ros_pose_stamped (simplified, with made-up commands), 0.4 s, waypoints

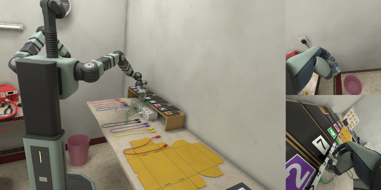R 400 -523 106, -9 2 -100, -87 -49 7, 10, tips 15 23 90, 15 55 92, 5 36 60, -8 34 53. L 596 134 201, 41 -29 -87, -57 -82 0, 1, tips 15 -30 90, 15 -49 91, 6 -36 62, -8 -34 55. Base. Camera -1002 -581 647, 94 4 -33, 7 -99 8
right_pose: {position: {x: 0.3996, y: -0.5229, z: 0.1060}, orientation: {x: 0.861, y: -0.506, z: -0.042, w: 0.015}}
right_gripper: {position: 0.0098}
right_thumb: {thumb_x: 0.0147, thumb_y: 0.0231, thumb_z: 0.0904}
right_index: {index_x: 0.0149, index_y: 0.0547, index_z: 0.0919}
right_middle: {middle_x: 0.0054, middle_y: 0.0363, middle_z: 0.0596}
right_ring: {ring_x: -0.0082, ring_y: 0.0342, ring_z: 0.0526}
left_pose: {position: {x: 0.5960, y: 0.1339, z: 0.2011}, orientation: {x: 0.921, y: -0.291, z: 0.246, w: 0.078}}
left_gripper: {position: 0.0005}
left_thumb: {thumb_x: 0.0147, thumb_y: -0.0296, thumb_z: 0.0903}
left_index: {index_x: 0.0154, index_y: -0.0492, index_z: 0.0913}
left_middle: {middle_x: 0.0057, middle_y: -0.0362, middle_z: 0.0619}
left_ring: {ring_x: -0.0083, ring_y: -0.0339, ring_z: 0.0552}
base: {forward: 0.0000, left: 0.0000, turn_left: 0.000}

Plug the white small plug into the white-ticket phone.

right_pose: {position: {x: 0.3980, y: -0.5201, z: 0.1045}, orientation: {x: 0.863, y: -0.503, z: 0.019, w: 0.042}}
right_gripper: {position: 0.0089}
right_thumb: {thumb_x: 0.0147, thumb_y: 0.0235, thumb_z: 0.0903}
right_index: {index_x: 0.0150, index_y: 0.0545, index_z: 0.0919}
right_middle: {middle_x: 0.0054, middle_y: 0.0363, middle_z: 0.0622}
right_ring: {ring_x: -0.0082, ring_y: 0.0340, ring_z: 0.0553}
left_pose: {position: {x: 0.5961, y: 0.1338, z: 0.2010}, orientation: {x: 0.921, y: -0.291, z: 0.246, w: 0.079}}
left_gripper: {position: 0.0000}
left_thumb: {thumb_x: 0.0146, thumb_y: -0.0297, thumb_z: 0.0904}
left_index: {index_x: 0.0153, index_y: -0.0487, index_z: 0.0915}
left_middle: {middle_x: 0.0056, middle_y: -0.0363, middle_z: 0.0617}
left_ring: {ring_x: -0.0084, ring_y: -0.0335, ring_z: 0.0551}
base: {forward: 0.0000, left: 0.0001, turn_left: 0.000}
